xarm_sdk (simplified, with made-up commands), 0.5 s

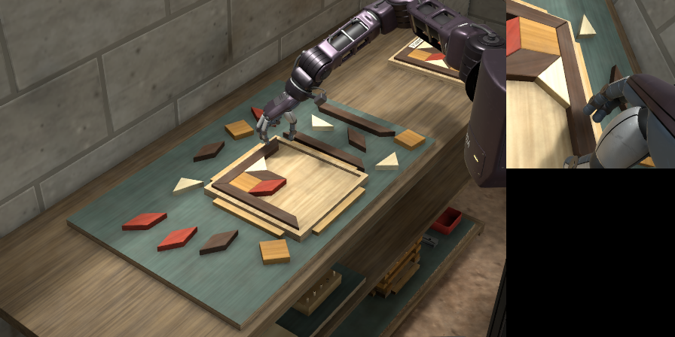R 478 -318 902, -6 -1 -100, 99 12 -6, 46, tips 13 11 105, 20 70 105, 6 70 105, -8 34 55, -18 33 49. Base. Camera 565 1183 1924, -1 -80 -60, -100 2 -1
arm.set_servo_cartesian([477.7, -317.6, 902.4, -176.4, -0.1, 97.2])
arm.set_gripper_position(485)
arm.move_thumb(12.8, 11.4, 104.6)
arm.move_index(20.2, 69.7, 105.4)
arm.move_middle(5.6, 70.1, 104.7)
arm.move_ring(-8.2, 34.0, 54.6)
arm.move_little(-18.2, 33.1, 49.3)
base.move(0.0, 0.0, 0.0)

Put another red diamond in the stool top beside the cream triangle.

arm.set_servo_cartesian([499.0, -437.2, 903.3, -178.8, -0.1, 102.4])
arm.set_gripper_position(505)
arm.move_thumb(12.8, 9.4, 104.6)
arm.move_index(20.2, 68.8, 105.4)
arm.move_middle(5.7, 69.9, 104.6)
arm.move_ring(-8.2, 34.0, 55.5)
arm.move_little(-18.1, 33.2, 50.3)
